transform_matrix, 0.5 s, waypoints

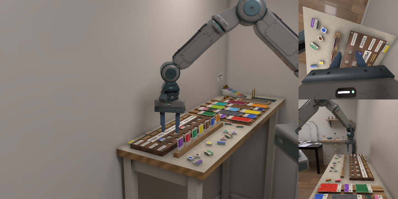R 584 -132 66, 0 0 -100, 94 -33 0, 43. Base. Camera 756 1027 491, -8 -96 -25, -100 9 -2
matrix: 0.332 0.943 0.003 0.584 0.943 -0.332 0.000 -0.132 0.001 0.003 -1.000 0.066; gripper: 0.043
base: 0.000 0.000 0.000

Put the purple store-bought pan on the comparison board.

matrix: -0.519 0.855 -0.002 0.519 0.855 0.519 -0.002 -0.016 -0.001 -0.003 -1.000 0.047
